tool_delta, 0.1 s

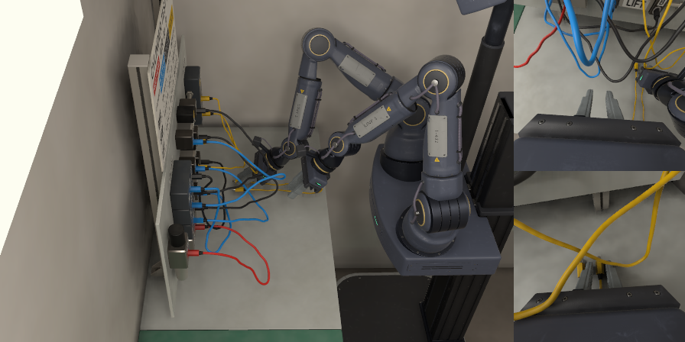R -44 1449 1414, -74 67 5, 8 0 100, 23. L 106 1310 1236, -58 81 0, -4 -3 100, 24. Base. Camera 1466, 0 71 71, 100 0 0

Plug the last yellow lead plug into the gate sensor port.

R500500500500500500477 L500500500 B500500500
